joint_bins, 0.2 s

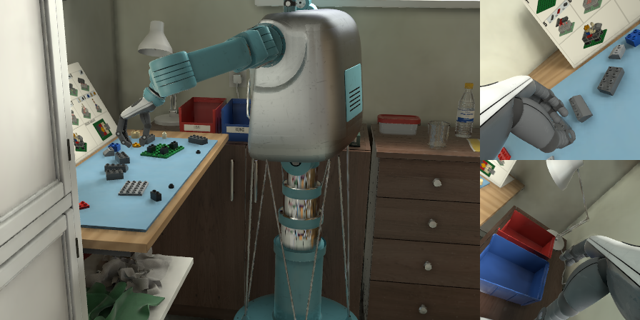R joints -9 59 65 131 81 -108 13, 300 -468 284, 0 0 -100, 100 0 0, 96, tips 15 -12 123, 21 106 124, 4 106 125. L joints 70 77 -82 138 35 -83 93, 399 336 102, 0 0 -100, -89 -45 0, 22, tips 15 -29 124, 21 -66 125, 4 -66 125. Torso joints 334. Base. Camera -590 1696 557, 41 -86 -29, -90 -43 0

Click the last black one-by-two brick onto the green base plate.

128 128 128 128 128 128 128 255 128 128 128 128 128 128 128 128 128 116 162 126 135 122 142 144 59 128 128 128 128 128 128 128 128 128 128 128 128 128
